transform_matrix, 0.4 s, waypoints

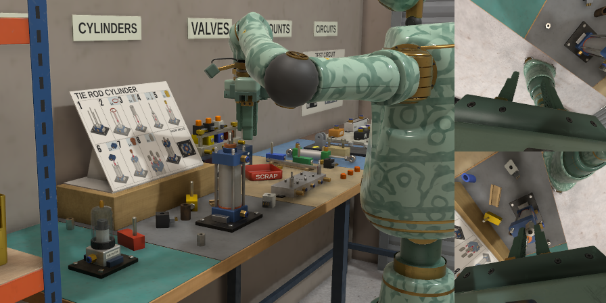R 456 8 254, 0 0 -100, -92 40 0, 17. L 366 264 285, 0 -1 -100, 12 -99 1, 44. Base. Camera -17 1530 506, 32 -93 -20, -95 -33 0
right matrix: -0.400 -0.916 -0.004 0.456 -0.916 0.400 -0.001 0.008 0.003 0.003 -1.000 0.254; gripper: 0.017
left matrix: 0.993 0.118 0.003 0.366 0.118 -0.993 -0.007 0.264 0.002 0.007 -1.000 0.285; gripper: 0.044
base: 0.000 0.000 0.000

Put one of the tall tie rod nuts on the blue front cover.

right matrix: -0.400 -0.916 0.006 0.457 -0.916 0.400 -0.007 0.011 0.004 -0.009 -1.000 0.244; gripper: 0.000
